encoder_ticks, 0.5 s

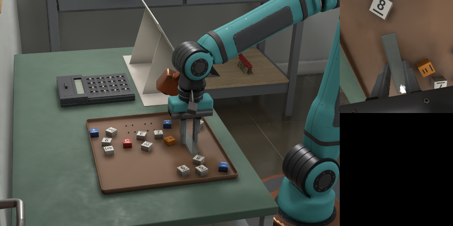R joints -11 -14 125 0 68 99, 482 85 24, 0 0 -100, 100 3 0, 23. Base. Camera 821 1364 791, -19 -86 -46, -98 21 2
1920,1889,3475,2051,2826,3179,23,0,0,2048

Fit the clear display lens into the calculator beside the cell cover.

1957,1920,3378,2051,2893,3142,0,0,0,2048
